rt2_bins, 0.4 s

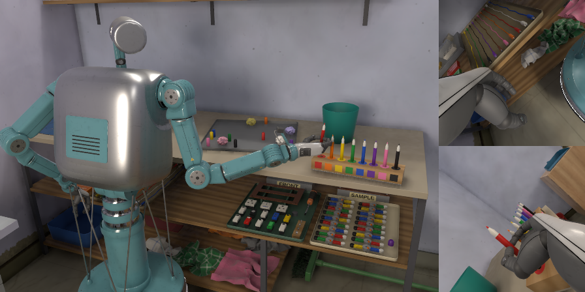R 354 -713 879, 96 -26 9, -26 -96 -5, 0, tips 19 36 106, 19 56 107, 7 45 62. L 111 323 479, -26 0 -97, -97 0 26, 46, tips 15 -16 124, 21 -77 125, 4 -77 125. Base. Camera -1123 -945 1456, 84 38 -38, 40 -92 -4

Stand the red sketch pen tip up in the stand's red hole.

0 128 127 128 119 131 128 254 128 128 128 128 128 128 128 128 128 128 128 128 128 128 128 132 128 128 128 128 128 128 128 128 128 128 128 128
